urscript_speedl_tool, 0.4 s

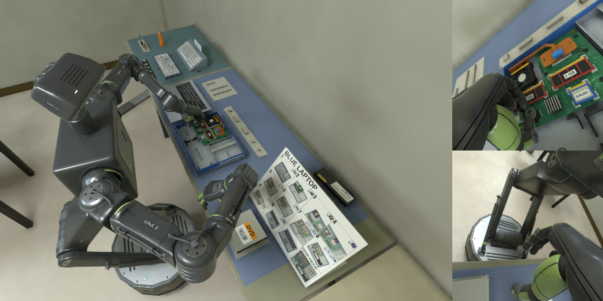R -58 841 425, 0 100 0, -99 0 11, 56, tips 15 11 124, 24 82 126, 6 83 125, -10 40 66, -22 39 60. L -173 895 915, -2 100 0, -84 -1 -54, 6, tips 17 -32 107, 18 -60 109, 7 -44 66, -9 -41 59, -21 -40 54. Base. Camera 1737, -2 77 64, 100 2 0

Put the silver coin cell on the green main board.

speedl(in_tool([0.000, 0.000, 0.000, 0.00, 0.00, 0.00]), a=5) # right
rq_move(105) # right
set_thumb([0.000, 0.000, 0.000]) # right
set_index([0.000, 0.000, 0.000]) # right
set_middle([0.000, 0.000, 0.000]) # right
set_ring([0.000, 0.000, 0.000]) # right
set_little([0.000, 0.000, 0.000]) # right
speedl(in_tool([-0.001, 0.000, 0.023, 0.00, 0.00, 0.00]), a=5) # left
rq_move(255) # left
set_thumb([0.000, 0.000, 0.000]) # left
set_index([0.000, 0.000, 0.000]) # left
set_middle([0.000, 0.000, 0.000]) # left
set_ring([0.000, 0.000, 0.000]) # left
set_little([0.000, 0.000, 0.000]) # left
set_base([0.000, 0.000, 0.000])
